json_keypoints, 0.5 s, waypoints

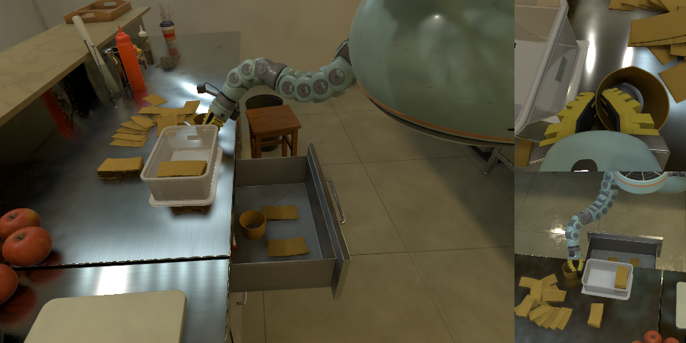R 423 458 249, -18 62 -77, 96 29 1, 1. Camera -386 303 725, 77 0 -63, -3 -100 -5
{"arm": {"points": [444.4, 383.2, 341.0, 413.2, 454.5, 249.1, 433.4, 460.5, 249.3]}}

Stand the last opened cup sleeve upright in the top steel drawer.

{"arm": {"points": [443.4, 383.6, 369.4, 412.7, 455.1, 277.4, 432.0, 460.8, 277.7]}}
